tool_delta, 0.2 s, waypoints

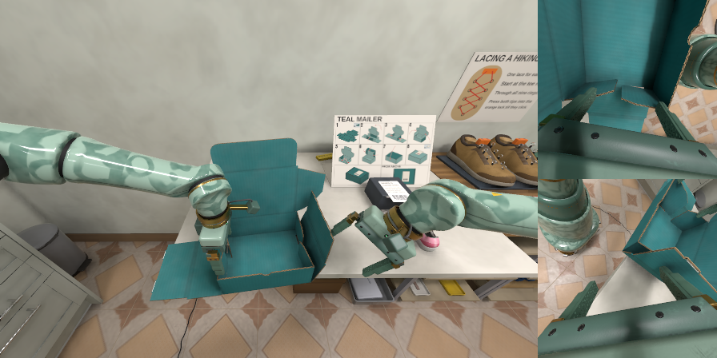R 191 420 254, -53 85 6, -70 -48 53, 107. L -116 446 280, 1 100 -1, 1 -1 -100, 103. Base. Head 0 38. Camera 1394, 0 61 79, 100 0 0

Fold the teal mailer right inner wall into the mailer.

R489533507509492466501 L498500507501500501501 B500500500 E500501
